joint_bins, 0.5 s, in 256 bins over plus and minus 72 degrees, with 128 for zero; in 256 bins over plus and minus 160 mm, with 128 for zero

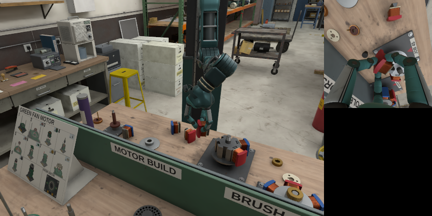R joints -10 12 96 -42 -103 -102, 450 -8 930, 0 -1 -100, -18 98 -1, 25, tips 0 -9 150, 23 13 151, -23 13 151. Torso joints 809. Base. Camera 1159 -12 1383, -87 -17 -47, -17 98 -3

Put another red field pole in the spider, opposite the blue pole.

119 133 115 128 127 141 17 128 128 128 128 128 128 128 128 128 128 128 128 128
